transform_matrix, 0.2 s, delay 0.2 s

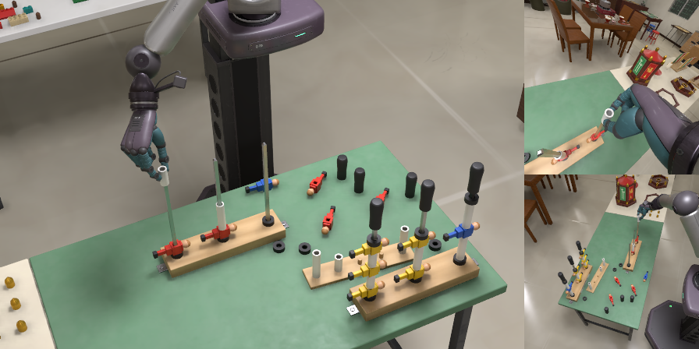R 507 -423 300, 26 22 -94, 64 -76 0, 5, tips 15 34 124, 15 62 125, 7 45 63, -10 42 56, -22 42 51. Base. Camera 1781 -709 1464, -68 28 -68, 41 91 -4
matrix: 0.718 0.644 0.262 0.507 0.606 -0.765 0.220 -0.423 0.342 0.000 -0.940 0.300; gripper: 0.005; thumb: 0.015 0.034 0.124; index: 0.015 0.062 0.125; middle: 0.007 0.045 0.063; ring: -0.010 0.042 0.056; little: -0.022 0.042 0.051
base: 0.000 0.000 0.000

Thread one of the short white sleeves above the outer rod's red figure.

matrix: 0.719 0.643 0.263 0.506 0.605 -0.766 0.220 -0.423 0.342 0.001 -0.940 0.177; gripper: 0.000; thumb: 0.016 0.041 0.122; index: 0.016 0.056 0.123; ring: -0.010 0.042 0.057; little: -0.021 0.041 0.052
